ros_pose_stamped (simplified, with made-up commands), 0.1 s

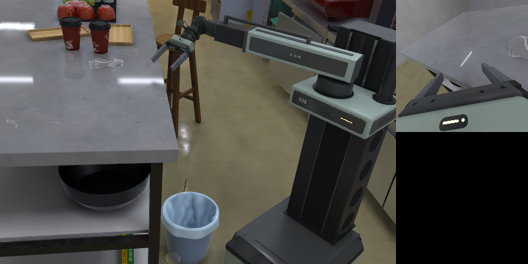R 415 -616 1077, 86 6 -50, 7 -100 0, 110. Camera 1538 713 1787, -62 -60 -52, -73 68 8
pose: {position: {x: 0.4151, y: -0.6160, z: 1.0774}, orientation: {x: -0.866, y: -0.031, z: -0.498, w: 0.018}}
gripper: {position: 0.1100}

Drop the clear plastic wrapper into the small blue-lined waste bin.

pose: {position: {x: 0.4399, y: -0.6638, z: 1.0773}, orientation: {x: -0.867, y: 0.011, z: -0.498, w: -0.006}}
